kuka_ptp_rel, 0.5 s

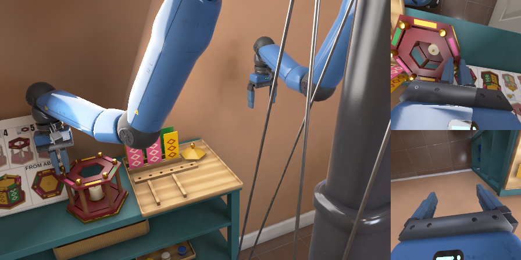R joints 6 20 87 0 -107 -6, 554 -263 980, 0 0 -100, 0 100 0, 94. L joints 37 23 81 -2 -105 -41, 462 513 965, -5 0 -100, 5 100 0, 15. Torso joints 807. Base. Camera -410 458 1450, 82 -36 -44, -42 -91 -5

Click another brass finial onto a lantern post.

L: PTP_REL {A1 0.02, A2 -0.43, A3 -3.24, A4 0.03, A5 3.66, A6 0.10}
L: GRIP(0.0)
